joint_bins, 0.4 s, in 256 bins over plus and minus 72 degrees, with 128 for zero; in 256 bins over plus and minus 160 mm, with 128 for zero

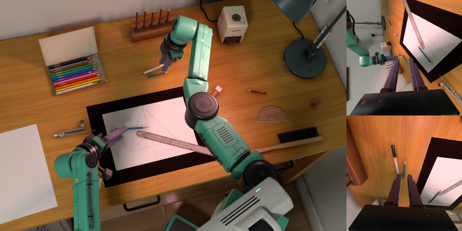R joints 84 19 97 50 101 88 64, 510 -509 72, 14 15 -98, -72 69 0, 18. L joints 76 9 -72 68 118 -63 33, 487 -179 174, -22 -82 -52, 13 51 -85, 26. Torso joints 677. Camera 239 262 1581, 9 -38 -92, -87 -48 11

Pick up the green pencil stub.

128 128 128 128 128 128 128 58 127 127 129 127 128 128 126 84 128
